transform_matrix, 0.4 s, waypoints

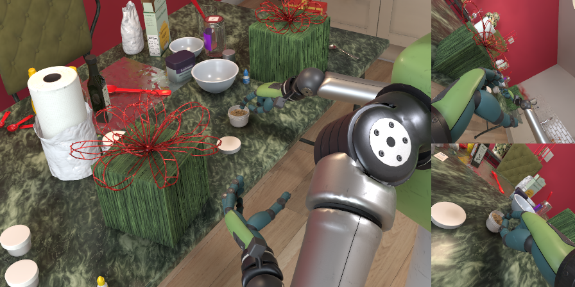R 705 -124 42, 26 5 -96, 94 21 27, 0, tips 33 78 95, 29 109 121, 6 40 64, -10 37 59, -22 37 55. L 316 189 207, 40 -90 17, -91 -41 0, 86, tips 15 4 125, 21 -97 125, 4 -97 125, -12 -98 122, -27 -94 107. Camera -319 687 932, 68 -43 -60, -57 -82 -6
right matrix: -0.212 0.941 0.262 0.705 0.977 0.206 0.052 -0.124 -0.005 0.267 -0.964 0.042; gripper: 0.000; thumb: 0.033 0.078 0.095; index: 0.029 0.109 0.121; middle: 0.006 0.040 0.064; ring: -0.010 0.037 0.059; little: -0.022 0.037 0.055
left matrix: -0.066 -0.913 0.402 0.316 0.160 -0.408 -0.899 0.189 0.985 0.005 0.173 0.207; gripper: 0.086; thumb: 0.015 0.004 0.125; index: 0.021 -0.097 0.125; middle: 0.004 -0.097 0.125; ring: -0.012 -0.098 0.122; little: -0.027 -0.094 0.107

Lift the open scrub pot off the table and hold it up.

right matrix: -0.212 0.942 0.261 0.705 0.977 0.206 0.052 -0.124 -0.005 0.266 -0.964 0.091; index: 0.029 0.109 0.122; middle: 0.005 0.040 0.063; little: -0.022 0.038 0.055
left middle: 0.004 -0.098 0.125; little: -0.028 -0.098 0.105
